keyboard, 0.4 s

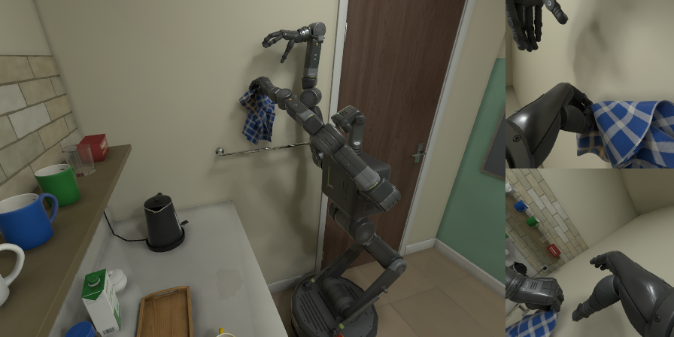R 101 1 1270, -67 74 4, -67 -59 -44, 96, tips 15 -12 123, 21 106 124, 4 106 125, -13 107 122, -28 104 102. L 8 167 1301, -64 38 67, 12 91 -40, 0, tips 15 -39 124, 21 -57 126, 2 -52 127, -13 -49 122, -28 -49 109. Camera 1708, -2 42 91, 100 4 0

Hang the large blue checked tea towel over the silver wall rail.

R> s1 L> d1 f78 w20 k6 e1 l4 x1 thumb 0 1 -1
